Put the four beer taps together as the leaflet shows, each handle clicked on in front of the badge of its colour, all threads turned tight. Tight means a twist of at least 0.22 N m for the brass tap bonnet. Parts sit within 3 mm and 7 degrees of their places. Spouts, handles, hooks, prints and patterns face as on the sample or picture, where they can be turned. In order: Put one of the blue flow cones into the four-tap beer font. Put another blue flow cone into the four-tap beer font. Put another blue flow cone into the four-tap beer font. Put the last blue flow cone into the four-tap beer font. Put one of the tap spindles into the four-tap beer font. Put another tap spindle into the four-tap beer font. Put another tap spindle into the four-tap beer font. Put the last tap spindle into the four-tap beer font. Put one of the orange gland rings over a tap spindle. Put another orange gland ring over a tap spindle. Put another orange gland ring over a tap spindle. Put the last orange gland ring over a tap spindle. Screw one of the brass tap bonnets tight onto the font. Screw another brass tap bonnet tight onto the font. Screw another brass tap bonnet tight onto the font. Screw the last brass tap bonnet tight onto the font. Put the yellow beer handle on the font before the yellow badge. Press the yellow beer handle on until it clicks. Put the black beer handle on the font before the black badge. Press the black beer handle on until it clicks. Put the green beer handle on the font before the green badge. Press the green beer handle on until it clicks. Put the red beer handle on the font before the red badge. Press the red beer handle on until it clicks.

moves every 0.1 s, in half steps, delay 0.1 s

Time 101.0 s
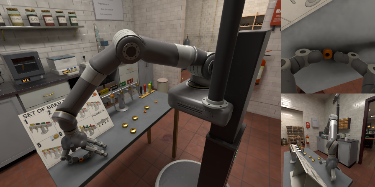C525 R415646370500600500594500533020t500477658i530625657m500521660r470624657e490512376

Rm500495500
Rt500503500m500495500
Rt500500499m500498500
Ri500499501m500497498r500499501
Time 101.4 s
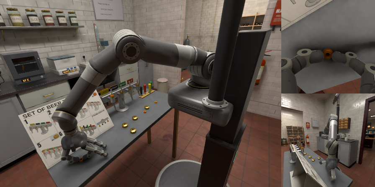C525 R415646370500600500594500533014t500480659i530625657m500517661r470624657e490512376

Rt500502498i500494505m500495497r500494505
Rt500504497i500493506m500493496r500493506
R502494502i500492506r500492506
R502482504t500506498i500492506m500492497r500492506
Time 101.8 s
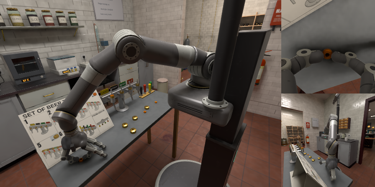C525 R416646370500600500594500533014t500479658i530619661m500517660r470619662e490512376

R507462516i500492506r500492506
R516444535i500492505r500492505
R527436554t500505497i500492505m500492496r500492505
R532436566500502498500i500492505r500492505
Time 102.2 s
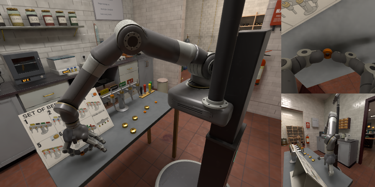C525 R418637376499600500594501534014t500479659i530610668m500517661r470609668e492504378

R536440572500506498500i500492505r500492505
R537442576500508498500i500492505r500492505e525434544
R537442578500510498500i500492504r500493504
R537442576500510498500
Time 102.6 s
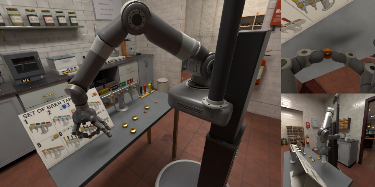C525 R426624392500600500596500529014t500479658i530600674m500517661r470600674e498489387

R538442574500510498500
R538440574500510498500i500497501
R538438572500508498500
R538436572502508498500
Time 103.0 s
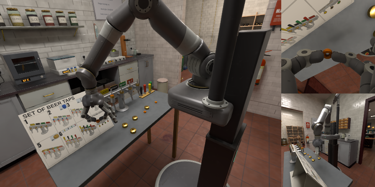C525 R435610409500600499598500522014t500479658i530595676m500517661r470597676e505476395

R538436572502510500500
R536438570500510500500
R536440574500510498500
R533444578500510498500
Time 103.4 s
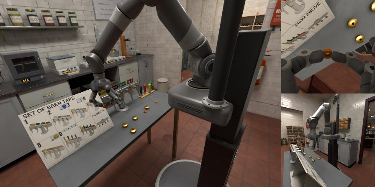C525 R443596425499600500599501515014t500479658i530594676m500517661r470597676e515465401

R533448580500510498500
R533454584500508498500
R531460588500508498500
R530466592502510498500
